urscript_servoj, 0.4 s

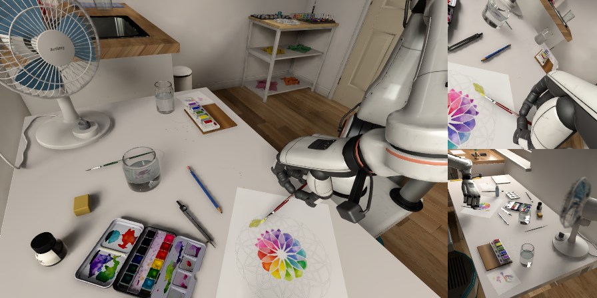R joints -32 -11 127 -65 109 80, 355 48 41, -20 -4 -98, 18 -98 1, 0, tips 24 56 155, 27 77 156, 9 64 89, -15 61 80, -31 58 73. Torso joints 241. Base. Camera 686 247 436, -41 -66 -63, -87 48 7
servoj([-0.5502, -0.1942, 2.2222, -1.1389, 1.9009, 1.3910])
rq_move(255)
set_thumb([0.024, 0.056, 0.155])
set_index([0.027, 0.077, 0.156])
set_middle([0.009, 0.064, 0.089])
set_ring([-0.015, 0.061, 0.080])
set_little([-0.031, 0.058, 0.073])
set_torso([0.241])
set_base([0.000, 0.000, 0.0000])

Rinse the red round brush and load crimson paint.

servoj([-0.5508, -0.2027, 2.2188, -1.1456, 1.9175, 1.3761])
set_thumb([0.026, 0.061, 0.152])
set_index([0.028, 0.072, 0.153])
set_ring([-0.014, 0.061, 0.080])
set_little([-0.031, 0.059, 0.073])
set_base([0.000, 0.000, 0.0003])
